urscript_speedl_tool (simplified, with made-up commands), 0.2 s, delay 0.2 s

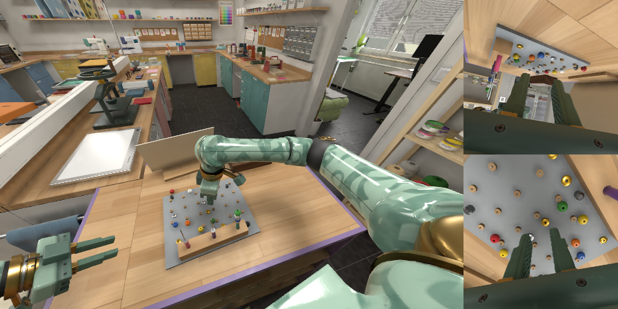R -70 456 307, -11 99 0, -10 -1 -100, 25. L -313 441 147, 63 57 53, -64 1 76, 30. Base. Head -25 41. Camera 552, 0 65 76, 100 0 0

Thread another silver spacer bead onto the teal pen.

right: speedl(in_tool([-0.042, -0.054, 0.074, -0.08, -0.09, -0.50]), a=5)
right: rq_move(197)
left: speedl(in_tool([0.000, 0.000, 0.000, 0.00, 0.00, 0.00]), a=5)
left: rq_move(185)
set_base([0.000, 0.000, 0.00])
set_head([0.00, 0.00])
